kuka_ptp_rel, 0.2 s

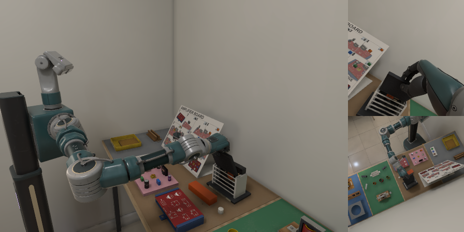R joints 108 105 -100 89 118 -27 -27, 497 -597 1012, 61 6 -79, 79 -12 60, 5, tips 15 36 124, 24 57 125, 7 56 125, -10 43 56, -22 42 51. Torso joints 592. Base. Camera -185 -1053 1415, 65 70 -30, 73 -68 0

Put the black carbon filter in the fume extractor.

PTP_REL {A1 -2.54, A2 -4.32, A3 4.49, A4 -4.18, A5 -5.60, A6 -7.35, A7 6.58}
GRIP(0.0)
